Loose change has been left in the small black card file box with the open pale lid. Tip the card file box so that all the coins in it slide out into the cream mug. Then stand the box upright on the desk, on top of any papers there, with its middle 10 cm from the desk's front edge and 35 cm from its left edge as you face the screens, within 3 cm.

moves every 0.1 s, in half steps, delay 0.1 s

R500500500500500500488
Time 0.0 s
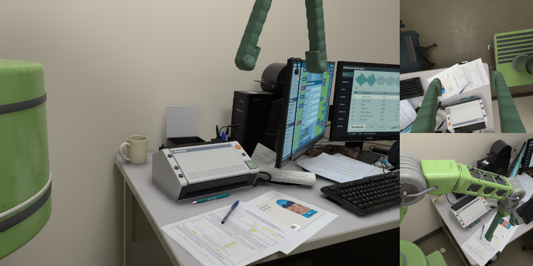C513 R542503404500600500409500458140e457376387

R495506515499496497500
R488514538497490497476
R480520563494482494500
R478526579493478489464
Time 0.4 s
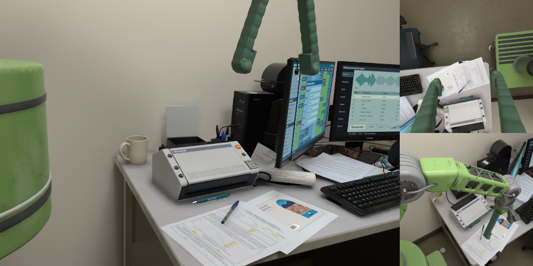C513 R539506412503600497413501451136e456376391

R473528588493476489500
R471530592493474489464
R471530592493472487500
R469530593495472488470
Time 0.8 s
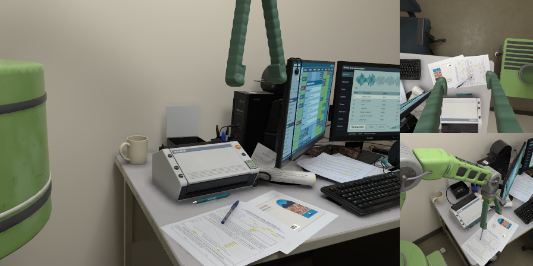C513 R533513432513599492424505435102e452376402

R469530593495472488500
R471532594495472488476
R471532594495472488500
R470530591497472489482
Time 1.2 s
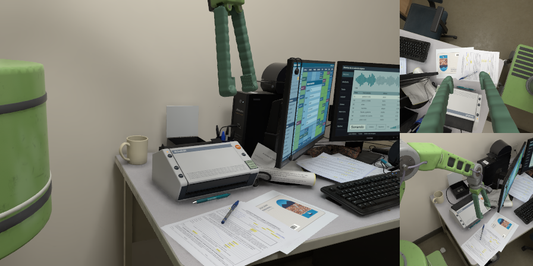C513 R527520453524597491441507420069e448379414

R467530592497470489500
R467530592497470489481
R467532592497472489500
R468532590497472489500
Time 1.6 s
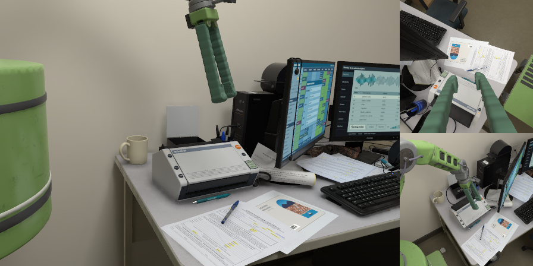C513 R520526471533594493458508409046e445382423

R468534590497470489500
R465534592500470487500
R465532592500470487500
R466532590497470489500
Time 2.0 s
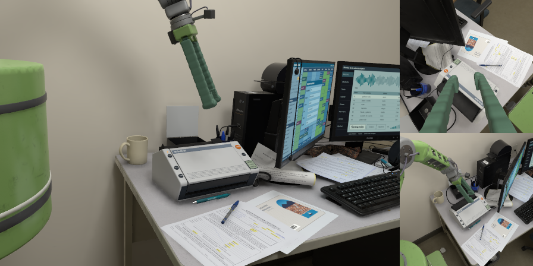C513 R512534494544590500483508402045e440390438

R467534592497470489500
R467536592500470487500
R466536590500470487500
R466536590500470485500
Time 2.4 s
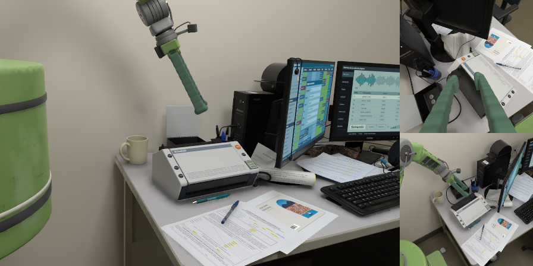C513 R505542514551586508507505400045e435399450

R468540589500470485500
R468544589500470487500
R474550584500470487500
R479560579502472488500
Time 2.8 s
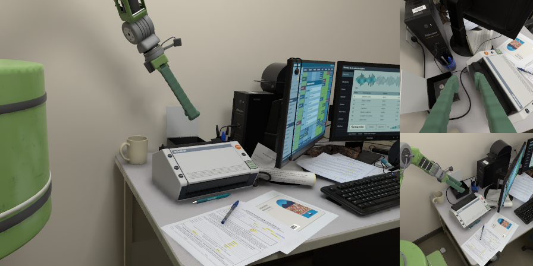C513 R498552534556580518529501404045e430411461

R488568565503478490500
R502570547502484492500
R512564529502488494500
R517552514
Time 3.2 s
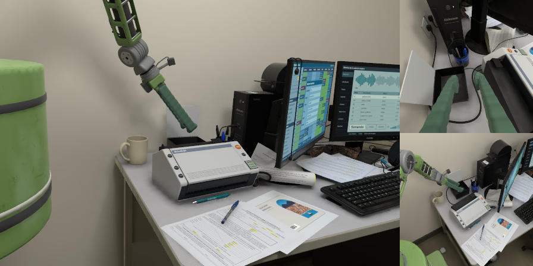C513 R497567545558577526541499409045e430427468

R513532504
R506514500
R502502501
hold
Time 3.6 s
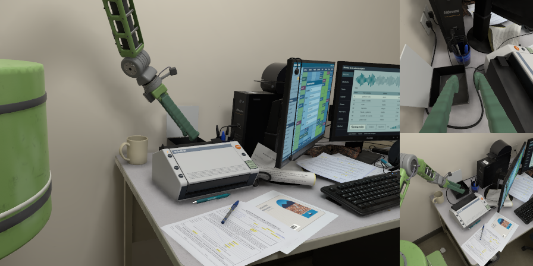C513 R499572545558577527542500409045e432431469

R500500500500500500487
R503514503
R506534506
R510552509
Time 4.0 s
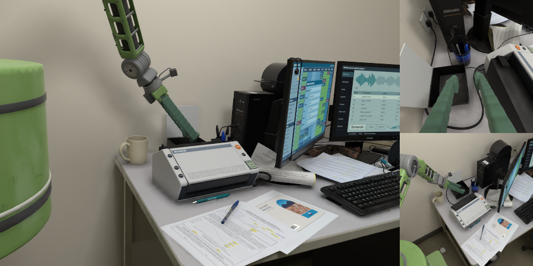C513 R500575546558577526542500409045e432434470

R511556512
R512554510
R512548508503498499468
R513540506
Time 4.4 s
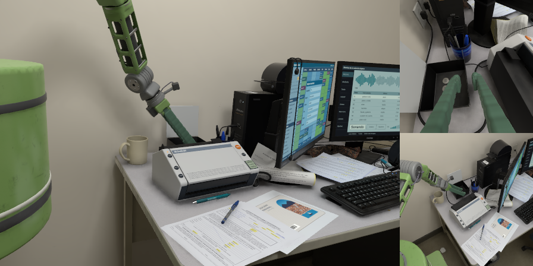C513 R502587548558577526542500409028e434446472

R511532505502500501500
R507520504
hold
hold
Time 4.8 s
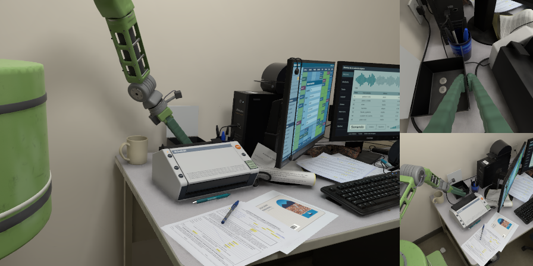C513 R504592549558577527542500409003e435451472

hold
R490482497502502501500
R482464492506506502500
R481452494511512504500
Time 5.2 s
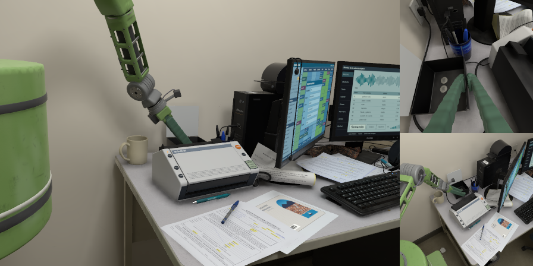C513 R502588548559576527540502408002e434447472

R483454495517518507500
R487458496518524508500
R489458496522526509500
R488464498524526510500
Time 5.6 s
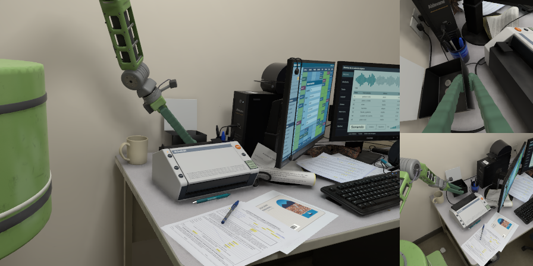C513 R498579547559575529524518405010e432437471

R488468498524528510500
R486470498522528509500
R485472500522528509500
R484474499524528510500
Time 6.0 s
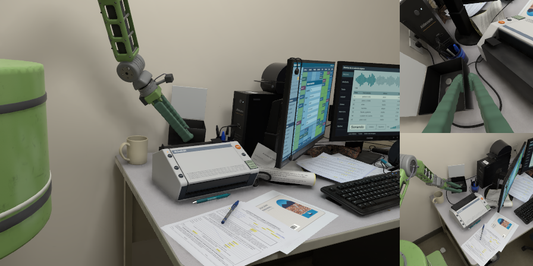C513 R495572547560574529502535407010e429431470

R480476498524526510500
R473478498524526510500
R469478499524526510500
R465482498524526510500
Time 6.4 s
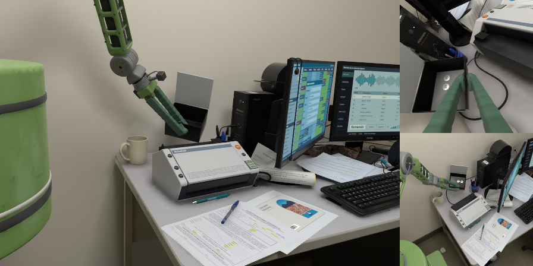C513 R490568546561573531480551416002e425426470

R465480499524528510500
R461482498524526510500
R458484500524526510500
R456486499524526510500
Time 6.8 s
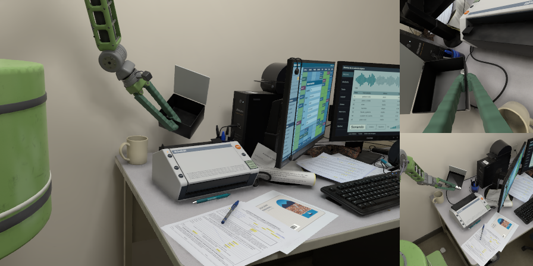C513 R482564546562572532463562431002e421423470

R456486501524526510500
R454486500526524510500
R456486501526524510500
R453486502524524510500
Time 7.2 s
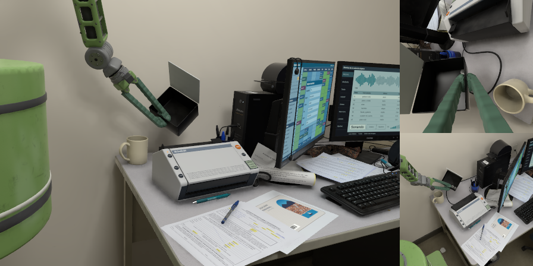C513 R471561546563570534444571456002e412420470

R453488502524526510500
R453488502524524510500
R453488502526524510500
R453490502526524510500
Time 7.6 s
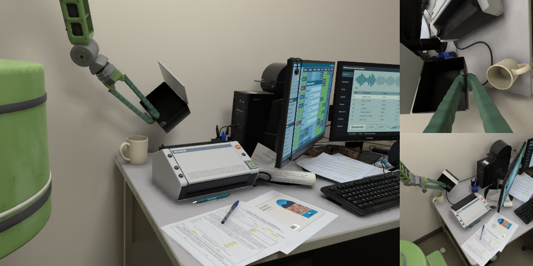C513 R461558547564569535432572483002e405418470

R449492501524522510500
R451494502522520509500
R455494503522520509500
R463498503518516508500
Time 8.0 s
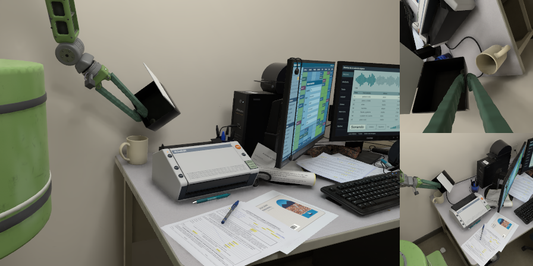C513 R451557547565567536427568505002e399417470

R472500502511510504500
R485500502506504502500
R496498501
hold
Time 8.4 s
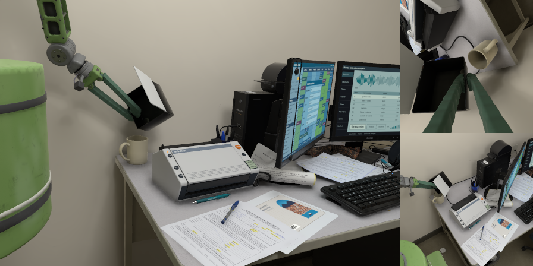C513 R446557548565567537425564515002e395418470

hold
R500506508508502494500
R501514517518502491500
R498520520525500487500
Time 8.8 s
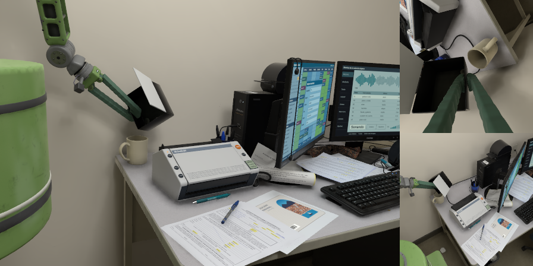C513 R446558549566564539426565519002e394419470

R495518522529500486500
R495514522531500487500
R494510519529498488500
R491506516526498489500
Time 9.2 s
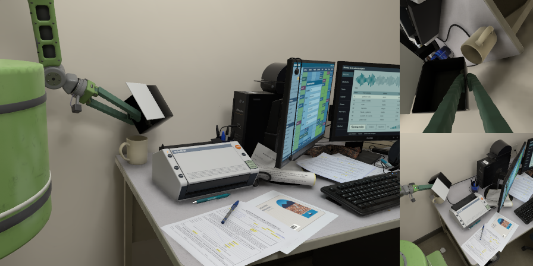C513 R446562554572545552434566535002e389435476

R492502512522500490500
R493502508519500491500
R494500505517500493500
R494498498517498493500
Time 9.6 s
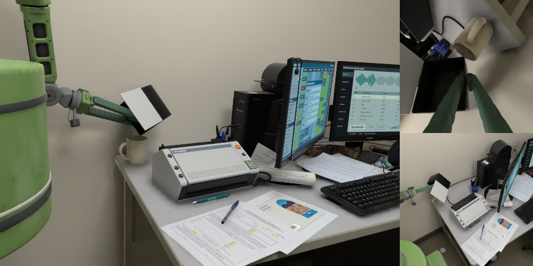C513 R444563556575533558437564544002e387443477

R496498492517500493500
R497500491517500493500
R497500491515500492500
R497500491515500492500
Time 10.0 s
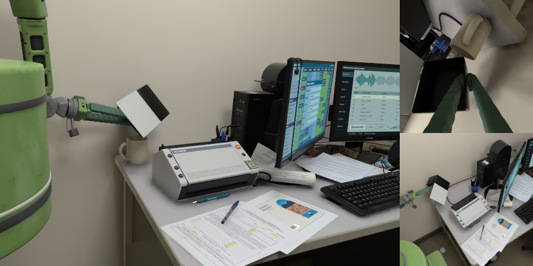C513 R443563555576521562440561552002e384451478

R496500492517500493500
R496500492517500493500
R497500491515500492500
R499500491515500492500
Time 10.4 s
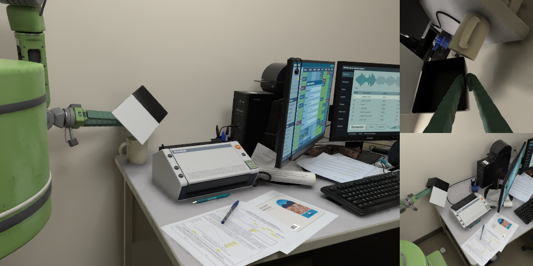C513 R442563553577508563444556561002e382462478

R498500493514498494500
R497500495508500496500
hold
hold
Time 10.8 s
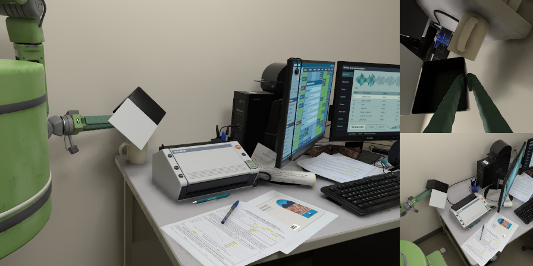C513 R442563552577501564446554564002e382468478

hold
R504494493492500498500
R510488482486502498500
R517480474480504498500
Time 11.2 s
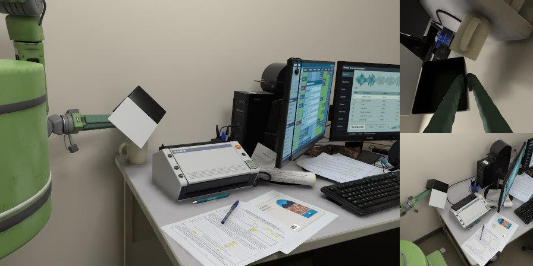C513 R443562550577504564446557562002e382464478

R521474467474506496500
R528468458470506497500
R536466451466506496500
R545470449463504497500
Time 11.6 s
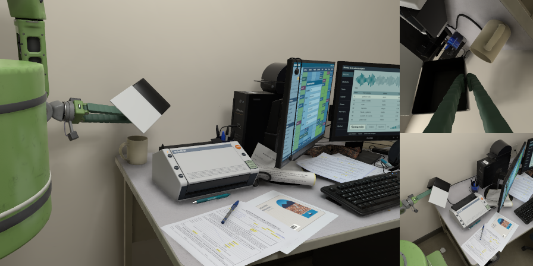C513 R449555541579517559449571548002e385446478

R551476451463504497500
R555482452463504497500
R559488453465504498500
R560490454465502499500
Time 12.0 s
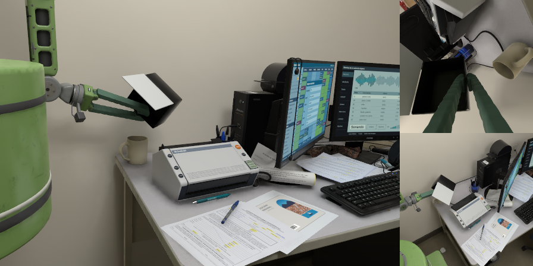C513 R461552530580532551450582527002e395430474

R562492454463502499500
R561490452463502499500
R560488449465500499500
R557486444464500501500
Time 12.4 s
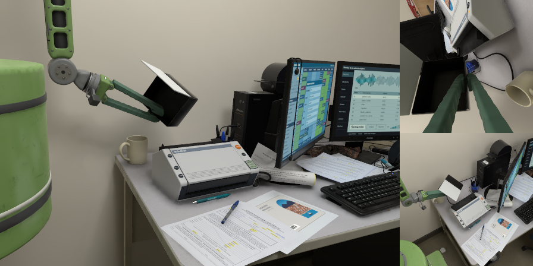C513 R474550519579546540449586503002e407417469

R556484440464500501500
R552482433464500501500
R550480426464500501500
R550480421465498504500
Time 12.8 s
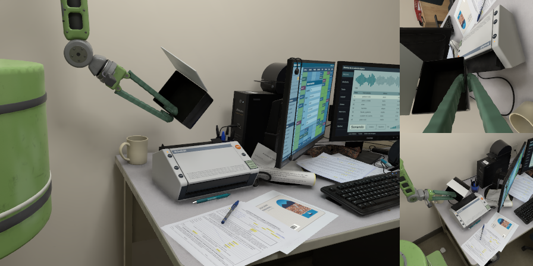C513 R486546504578557527447582478002e417405461

R549482417465496504500
R550486415465494504500
R550490413465494504500
R555494410465494506500
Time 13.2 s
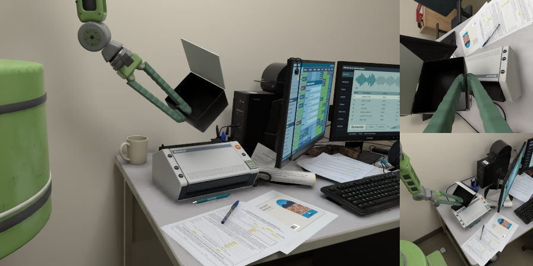C513 R497543485573566514445570455002e427395450

R557500411467492506500
R562508415469490507500
R567514420471488506500
R573522426471488506500
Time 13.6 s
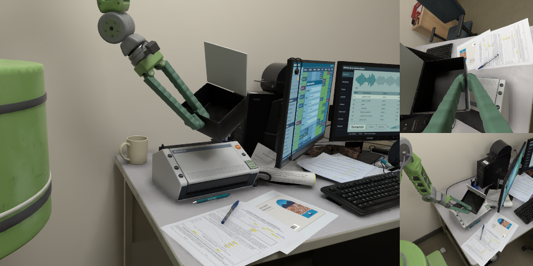C513 R509544468569573504445555437002e437392443

R575528433474488504500
R575532440478486504500
R579534443480484502500
R578540445480486502500
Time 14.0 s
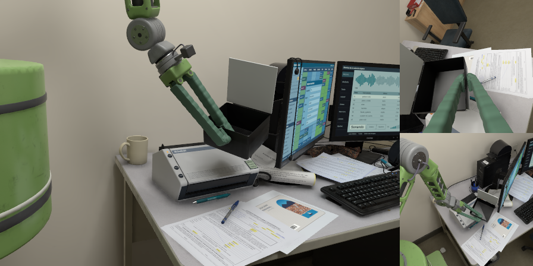C513 R528552452564576496452536420002e455397434

R579544447482486503500
R578546453483484501500
R578548453485484500500
R576554457485484500500
